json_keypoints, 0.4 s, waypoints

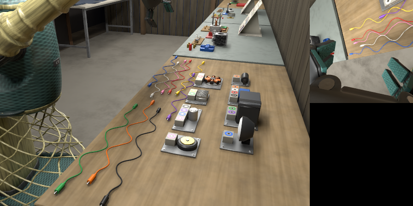R 657 293 273, 43 30 -85, -63 -58 -52, 112. Base. Camera 755 -1140 501, -8 89 -44, 100 10 0
{"arm": {"points": [604.8, 257.1, 375.1, 698.1, 331.2, 307.6, 615.6, 254.8, 238.6]}, "base": [0.0, 0.0, 0.000]}

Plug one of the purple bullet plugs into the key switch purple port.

{"arm": {"points": [667.3, 249.9, 362.3, 784.9, 313.1, 331.6, 696.8, 292.5, 235.5]}}
